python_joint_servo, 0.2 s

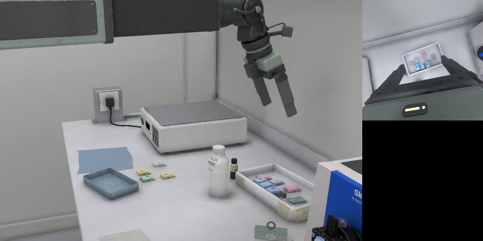R joints 32 231 -6 -68 -166, 759 -464 266, 27 -27 -92, -70 -71 0, 110. Torso joints 802. Camera -274 -714 532, 85 44 -28, 45 -89 -1
arm.servo_j([0.551, 0.231, -0.099, -1.186, -2.895])
arm.gripper.move(0.110)
torso.move(0.802)

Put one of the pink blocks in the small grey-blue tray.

arm.servo_j([0.552, 0.242, -0.116, -1.132, -2.890])
arm.gripper.move(0.070)
torso.move(0.801)
